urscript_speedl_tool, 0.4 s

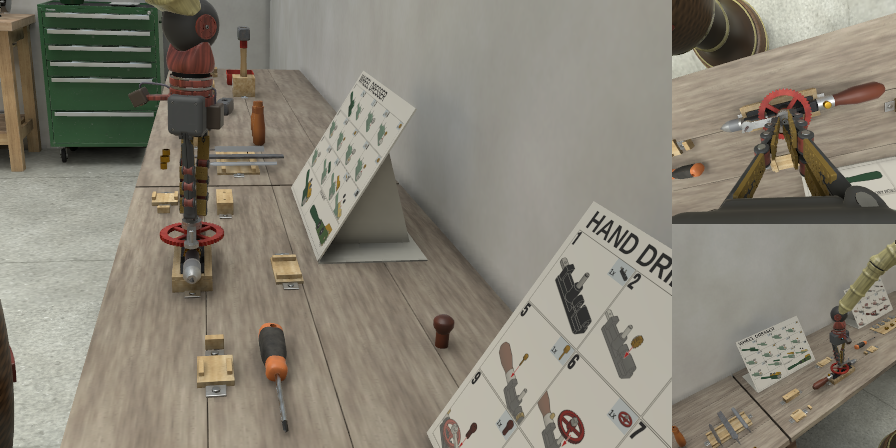R -213 367 1081, -2 100 0, 4 0 100, 13. Base. Camera 1255, 1 34 94, 100 -4 0

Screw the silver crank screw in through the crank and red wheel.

speedl(in_tool([-0.002, 0.001, 0.001, 0.02, 0.00, -2.24]), a=5)
rq_move(229)
set_base([0.000, 0.000, 0.000])
